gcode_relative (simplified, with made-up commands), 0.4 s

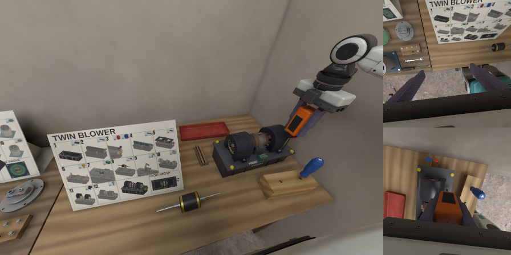R 396 -486 238, 0 -1 -100, -100 -2 0, 42. L 328 321 388, 0 0 -100, 0 -100 0, 128. Base. Camera 150 -20 562, 72 -19 -67, -25 -97 0

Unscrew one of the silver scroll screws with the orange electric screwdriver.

T1 G91 G1 X0.3 Y0.0 Z1.7 A0.0 B0.0 C0.0 S31.8
